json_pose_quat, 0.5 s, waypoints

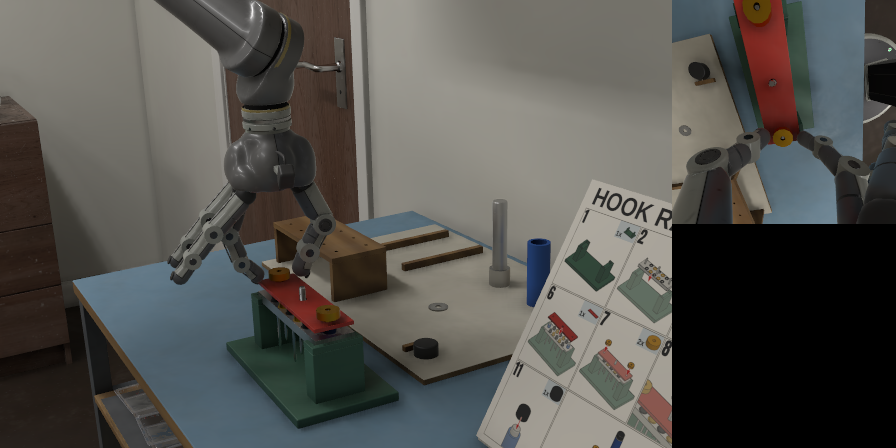R 495 -119 125, 0 0 -100, -95 32 0, 36, tips 0 -31 176, 30 124 157, 0 28 178, -30 124 157. Base. Camera -24 -1138 540, 49 82 -31, 85 -53 -5
{"arm": {"position": [0.495, -0.119, 0.125], "rotation": [0.000, 0.581, -0.814, 0.001], "gripper": 0.036, "thumb": [0.000, -0.031, 0.176], "index": [0.030, 0.124, 0.157], "middle": [0.000, 0.028, 0.178], "ring": [-0.030, 0.124, 0.157]}, "base": [0.000, 0.000, 0.000]}

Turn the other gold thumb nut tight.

{"arm": {"position": [0.496, -0.119, 0.124], "rotation": [0.000, 0.579, -0.816, 0.001], "gripper": 0.026, "thumb": [0.000, -0.026, 0.176], "index": [0.030, 0.125, 0.157], "middle": [0.000, 0.023, 0.178], "ring": [-0.030, 0.125, 0.157]}, "base": [0.000, 0.000, -0.001]}
